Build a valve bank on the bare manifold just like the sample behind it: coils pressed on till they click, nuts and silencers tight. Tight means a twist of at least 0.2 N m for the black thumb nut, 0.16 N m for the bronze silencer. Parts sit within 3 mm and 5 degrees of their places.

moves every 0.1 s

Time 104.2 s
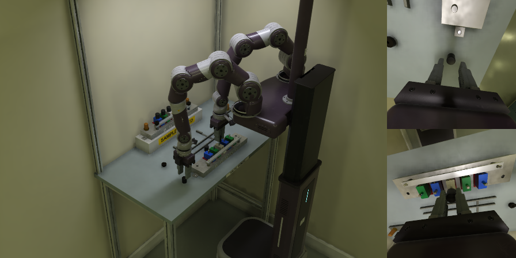C534 R529824699500600500436500423023e553701705 L489839646500600500573500432038e488711646

hold
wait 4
R501500500
R502501500
R502502500
R502502500
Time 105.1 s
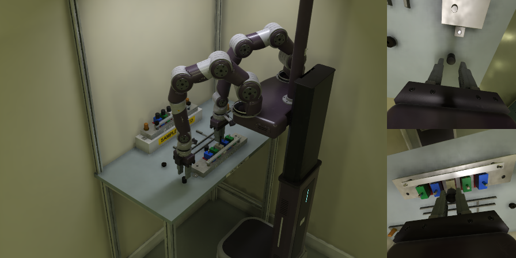C534 R530824699500600500436500423023e552701705 L489839646500600500573500432038e488711646

R502503500
R502504500
R501504500
R501504500
R501505500
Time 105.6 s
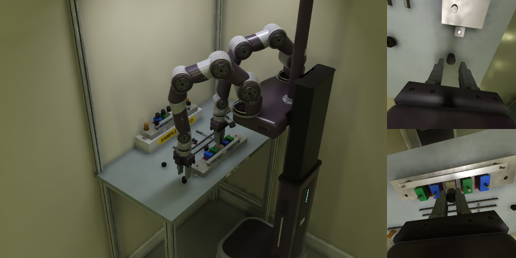C534 R530827699500600500436500423023e552704705 L489839646500600500573500432038e488711646

R501505500
R501504500
R501504500
R501505500
R501505500
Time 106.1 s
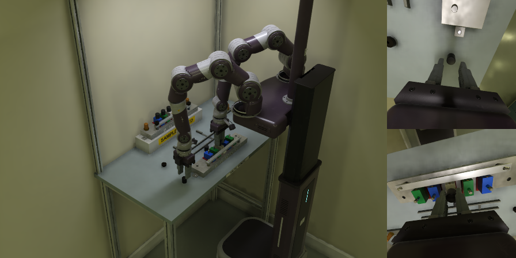C534 R530830699500600500436500423023e551707705 L489839646500600500573500432038e488711646

R502503500
R501499500
hold
hold
hold
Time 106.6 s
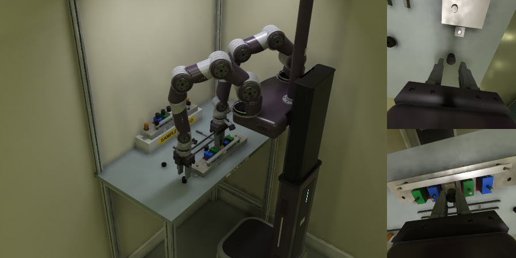C534 R530830699500600500436500423023e551707704 L489839646500600500573500432038e488712646

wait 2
R502501500
R502503500
R502505500
R502507500
hold
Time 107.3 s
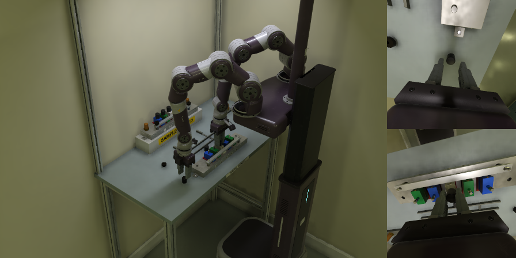C534 R530830699500600500436500423023e551707704 L489839646500600500573500432038e488712646

hold
R501503500
R501501500
hold
hold
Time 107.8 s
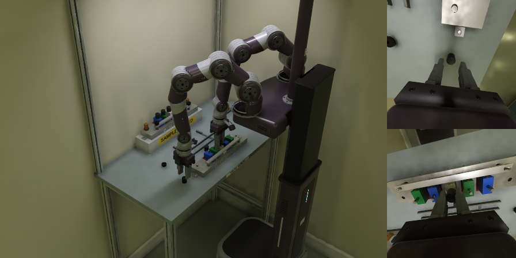C534 R530830699501600500436501423023e551707704 L489839646500600500573500432038e488712646

L501507501
L501515502
L501515502
L501512501
L501509500
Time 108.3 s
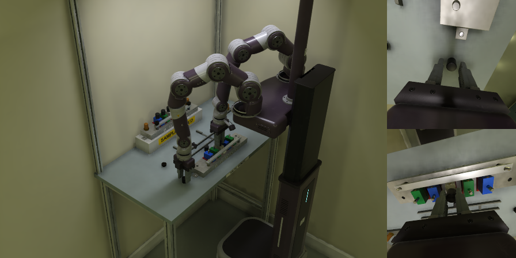C534 R530830699501600500436501423023e551707704 L489846647500600500573500432038e487718647

L501506500
L501503500
hold
hold
R501501500500500501510 L501499500500500500462
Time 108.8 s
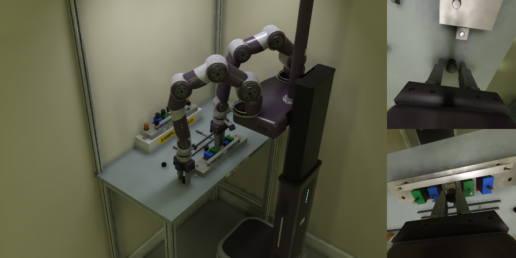C534 R530830699500600500436500423028e551707704 L489848647500600500573500432038e487720647

R501501500500500501509
hold
hold
hold
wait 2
R502492500 L502492501
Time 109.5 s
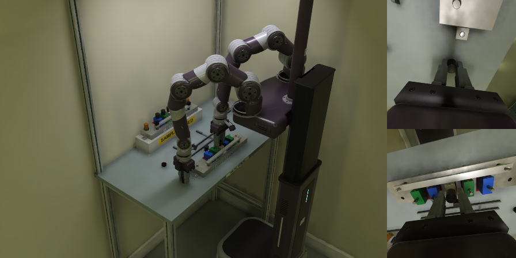C534 R530831699500600500436500423032e551707704 L489848647500600500573500432023e487720647

R502484502 L503483502
R502479513500496500500 L507473507
R504479526500492499500 L513466514500499500500
R505488539499489500500 L520466524
R505498548500487500507 L527470531500499500500
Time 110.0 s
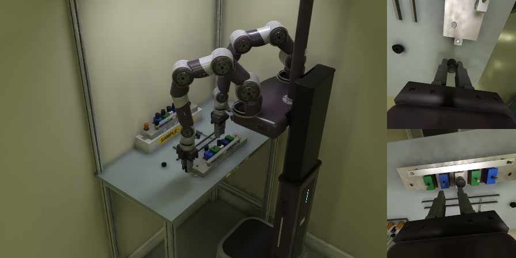C534 R531822709500600499445499416032e552698713 L494833653499600500573500432023e490706654

R506503551500485500500 L531476535
R505504551500484500500 L532482537501498499500
R505504551501483500500 L533487539
R506505551501483500500 L534489539502499499500
R506504551501483500500 L536491539502498499500
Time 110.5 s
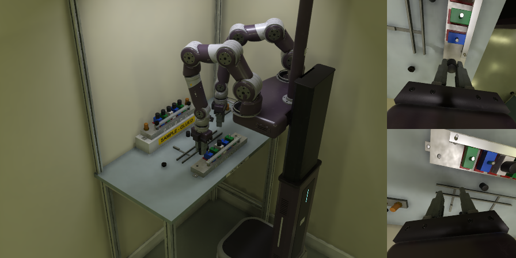C534 R533824738500600499473499404039e552700735 L510823673500600499575500434023e501697679

R506504551501482500500 L535493540
R506504552501482500500 L535494541501499499500
R505504552501482501500 L535494540501499499500
R505504551501483501500 L535495540501499499500
R505504551501484500500 L534497538501499499500
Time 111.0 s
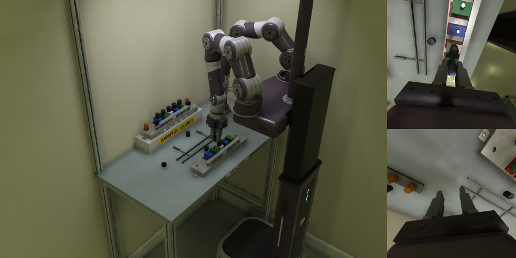C534 R536827766500600499506499400039e556703755 L529820695499600499577500436023e525693703

R505504551501484500500 L529500533501499499500
R504504551501485500500 L523504525
R504505548501487500500 L513508515
R503507542501489500500 L504510505
R502510527501493500500 L500507499
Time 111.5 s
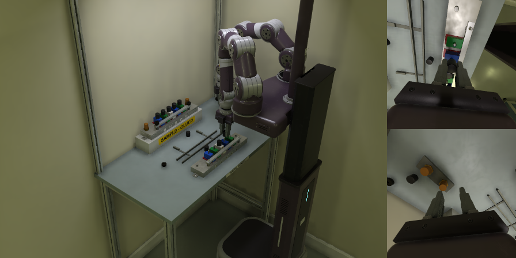C534 R539830793500600498532499405039e562711771 L539823707500600499577500437023e538696711

R501511513502496500500 L500502498
R500506505502498500500 L501499499501500500500
L501499499
hold
hold
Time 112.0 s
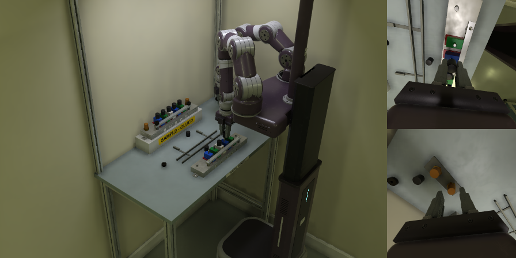C534 R539833797500600500536500407039e563714773 L539824707500600500578500437023e537697711

hold
hold
hold
R500499498 L499499499
hold
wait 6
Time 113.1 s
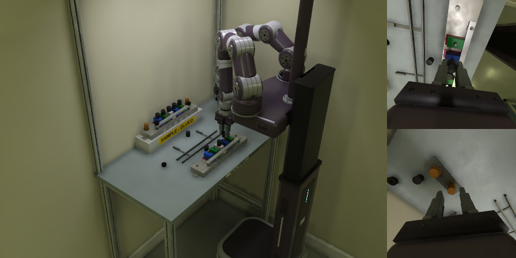C534 R539833797500600500536500407039e563715773 L538824707500600500578500437023e537697711

hold
L501500498
L501502497
L501503497
L500503498
L500503498
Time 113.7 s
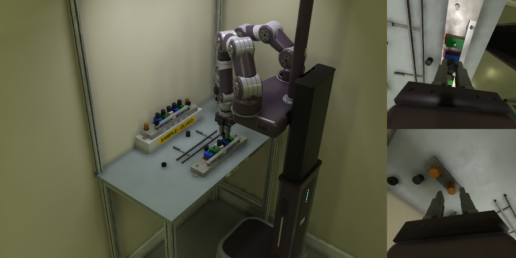C534 R539833797500600500536500407039e563715773 L538825706500600500578500437023e537698711

L501504498
L501505499
L500505499
L500504499
L501504498
